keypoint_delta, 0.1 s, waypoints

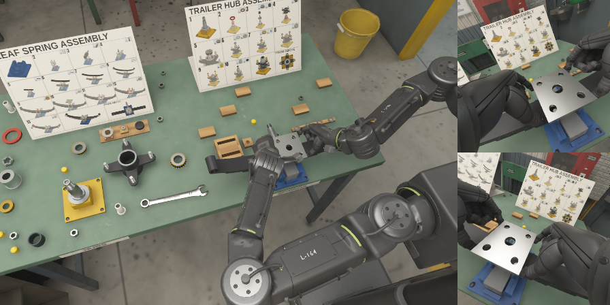R 254 862 507, -43 90 -7, -30 -6 95, 39, tips 10 3 105, 12 73 105, 5 37 60, -8 34 54, -18 33 49. L 165 862 480, 39 90 18, 30 6 -95, 38, tips 11 -4 104, 12 -73 105, 6 -37 61, -8 -34 54, -18 -33 49. Base. Camera 988, 3 88 48, 100 -3 0

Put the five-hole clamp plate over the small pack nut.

R502502498499501511501498502t502500500i501500500m500500501r500500500l500500500 L504502498496501511499498502t503499500i501500500m500500500r500500500l500500500 B500500500
